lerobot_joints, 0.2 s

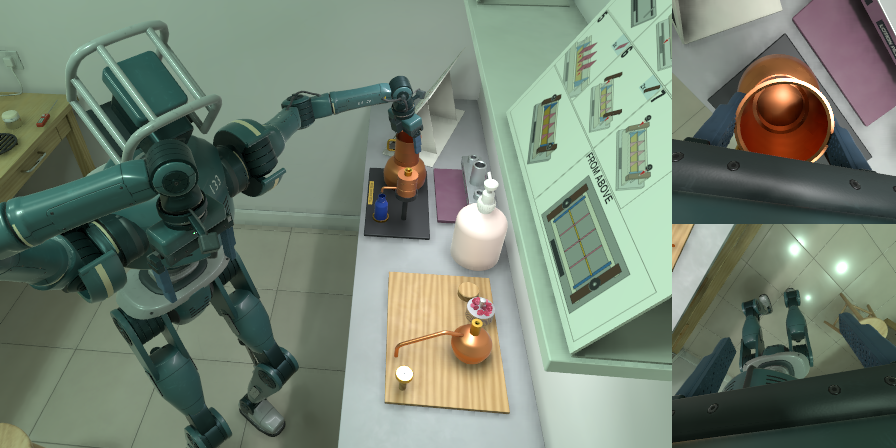R joints 152 33 -109 101 -38 99 -117, 329 -128 488, 0 0 -100, 0 -100 0, 110. L joints 114 121 -98 74 -112 86 -153, 123 787 175, 7 24 -97, 96 -27 0, 78. Torso joints 423. Base. Camera 871 -408 1117, -49 55 -68, 75 66 -1
{"right_j1.pos": 151.9, "right_j2.pos": 33.4, "right_j3.pos": -109.3, "right_j4.pos": 100.7, "right_j5.pos": -37.8, "right_j6.pos": 99.2, "right_j7.pos": -117.3, "right_grip.pos": 100, "left_j1.pos": 114.3, "left_j2.pos": 120.9, "left_j3.pos": -98.3, "left_j4.pos": 73.9, "left_j5.pos": -112.0, "left_j6.pos": 85.7, "left_j7.pos": -153.2, "left_grip.pos": 71, "t1.pos": 422.8, "forward.pos": 0.0, "left.pos": 0.0, "turn_left.pos": 0.0}

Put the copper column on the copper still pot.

{"right_j1.pos": 151.8, "right_j2.pos": 33.3, "right_j3.pos": -109.3, "right_j4.pos": 100.7, "right_j5.pos": -37.8, "right_j6.pos": 99.2, "right_j7.pos": -117.3, "right_grip.pos": 100, "left_j1.pos": 114.4, "left_j2.pos": 120.8, "left_j3.pos": -98.5, "left_j4.pos": 73.6, "left_j5.pos": -112.0, "left_j6.pos": 85.5, "left_j7.pos": -153.3, "left_grip.pos": 62, "t1.pos": 422.9, "forward.pos": -0.2, "left.pos": 0.1, "turn_left.pos": 0.0}
